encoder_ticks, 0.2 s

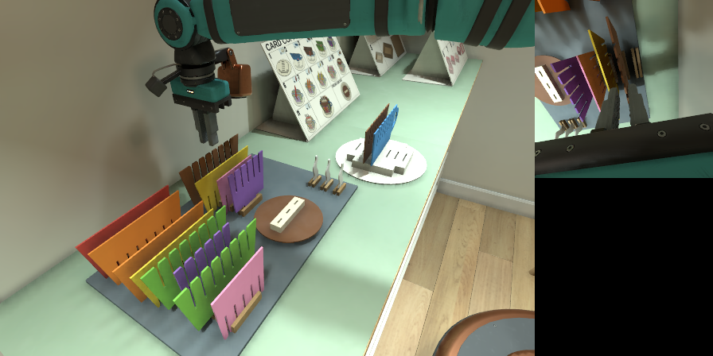R joints 7 18 78 0 84 97, 834 -90 156, 0 0 -100, 97 -24 0, 14. Camera 502 420 462, 31 -76 -57, -94 -34 -5
2123,2250,2933,2047,3007,3155,14

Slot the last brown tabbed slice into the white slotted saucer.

2123,2250,2947,2047,2993,3155,14
